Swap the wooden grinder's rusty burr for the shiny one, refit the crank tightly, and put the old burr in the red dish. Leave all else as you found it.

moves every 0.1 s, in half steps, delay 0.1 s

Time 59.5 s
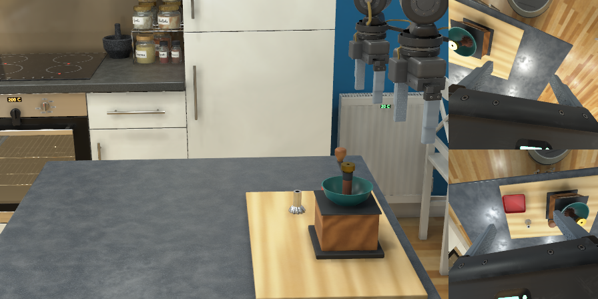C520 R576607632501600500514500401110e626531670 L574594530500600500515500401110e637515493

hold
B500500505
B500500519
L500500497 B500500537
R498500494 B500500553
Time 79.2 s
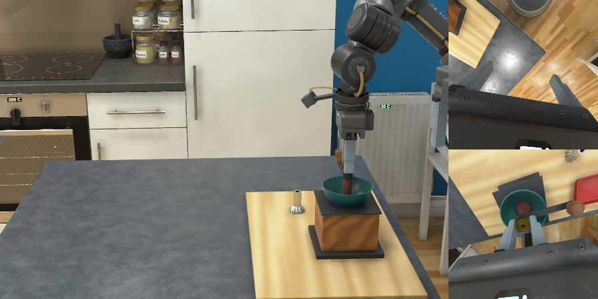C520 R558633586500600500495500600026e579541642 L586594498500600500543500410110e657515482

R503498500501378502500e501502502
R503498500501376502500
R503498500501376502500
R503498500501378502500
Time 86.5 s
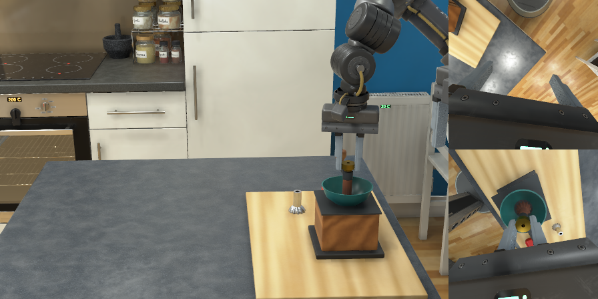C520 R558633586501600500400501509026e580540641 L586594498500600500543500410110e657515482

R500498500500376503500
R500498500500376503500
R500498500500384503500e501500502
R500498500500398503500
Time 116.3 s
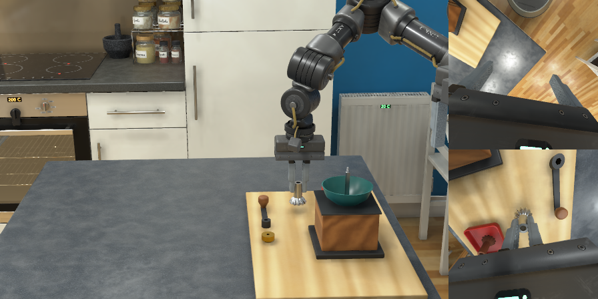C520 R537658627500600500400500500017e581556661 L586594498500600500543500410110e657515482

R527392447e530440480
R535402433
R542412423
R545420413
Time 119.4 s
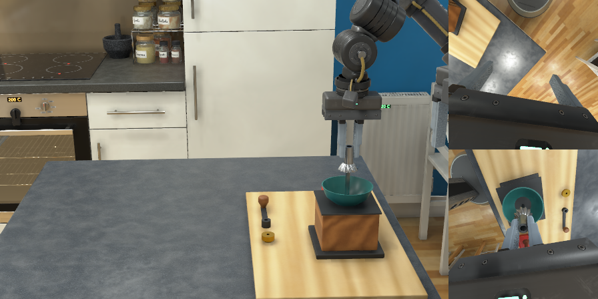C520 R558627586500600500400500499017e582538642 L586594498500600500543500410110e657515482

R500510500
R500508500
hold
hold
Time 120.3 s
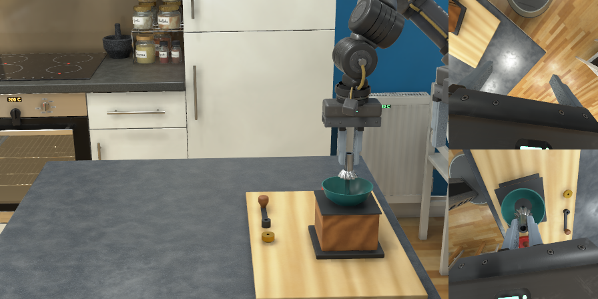C520 R558631586500600500400500499017e581539642 L586594498500600500543500410110e657515482

R500552500499500498500
R500546500
R500534500
R502524499
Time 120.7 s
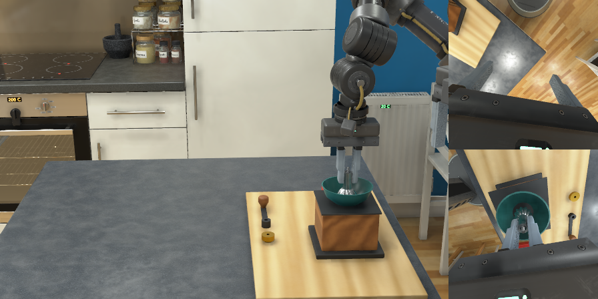C520 R558642586500600500400500499017e575544640 L586594498500600500543500410110e657515482

R502516499
R500508500
hold
hold
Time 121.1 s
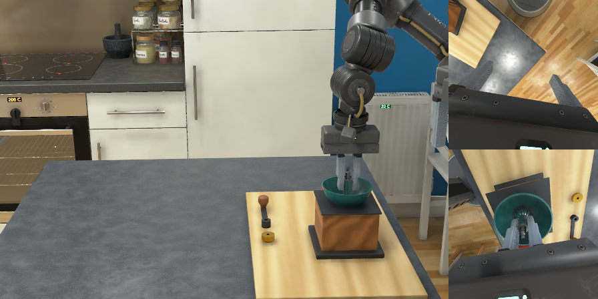C520 R558644586500600500400500499017e574546640 L586594498500600500543500410110e657515482

R501500502500500500516
hold
hold
hold
hold
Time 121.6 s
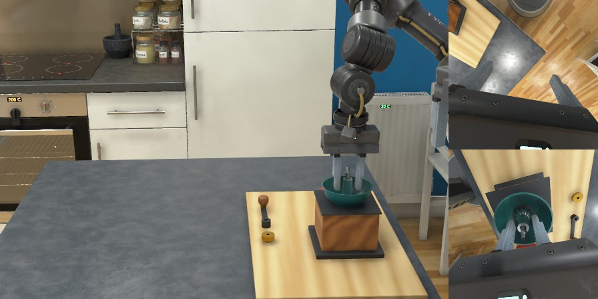C520 R558644586500600500400500499033e574546640 L586594498500600500543500410110e657515482

hold
R500488500
R500466500
R496436501500500500512e528474511
R489406506e541464514
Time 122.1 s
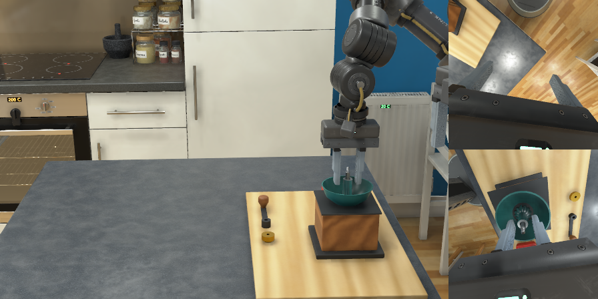C520 R558639587500600500400500499033e576544641 L586594498500600500543500410110e657515482

R463414521e535472513
R423452541e512492506
R394500555e486516501
R385536560e466532495
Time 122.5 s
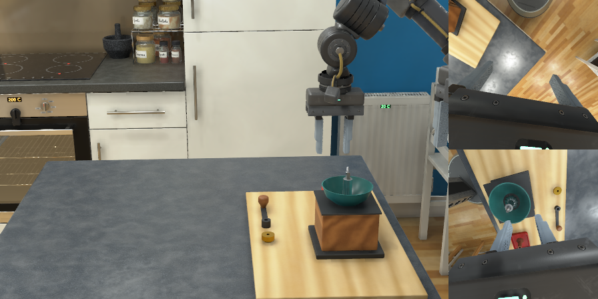C520 R548625592500600499400500499045e582539643 L587594497500600500543500410110e657515482

R391562558
R401580552
R420594543502500503500
R437612535
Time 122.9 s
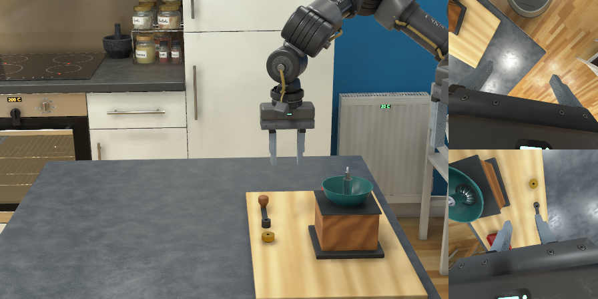C520 R526638603501600499400501499045e574547642 L586594498500600500543500410110e657515482

R455614524
R474604515
R488578507e474550502
R497550502e485534504
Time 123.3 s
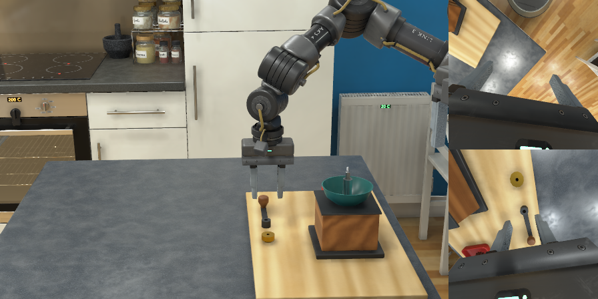C520 R517661608501600500400501499045e564562639 L586594498500600500543500410110e657515482

R500524500
R503510500
hold
hold
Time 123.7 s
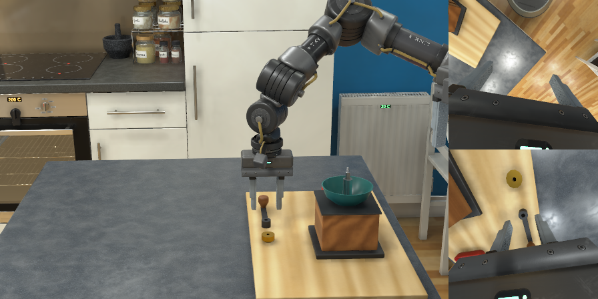C520 R518664608500600500400500499045e563564639 L586594498500600500543500410110e657515482

hold
R500514500500500500491
R500530500
R500540500
R500542500
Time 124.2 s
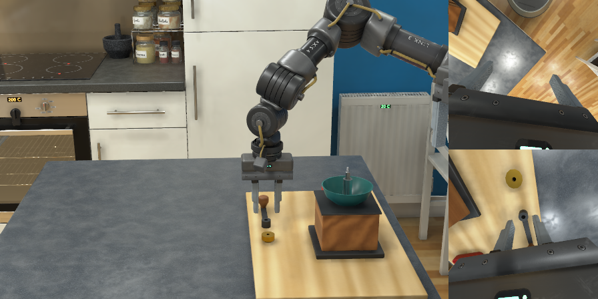C520 R518667608500600500400500499036e562565639 L586594498500600500543500410110e657515482

R500534500
R500522500
R502510499
hold
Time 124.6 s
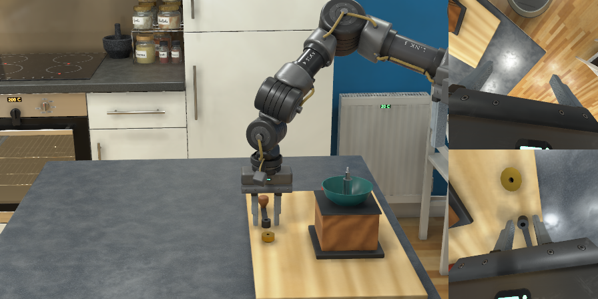C520 R517674608500600500400500499036e560569638 L586594498500600500543500410110e657515482

hold
R500498500500500500464
hold
hold
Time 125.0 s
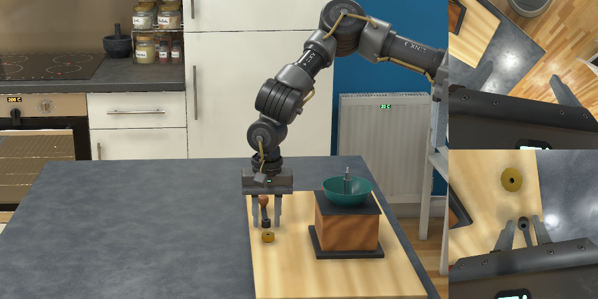C520 R518675608500600500400500499032e560569638 L586594498500600500543500410110e657515482

hold
hold
hold
R500480500
R502456499
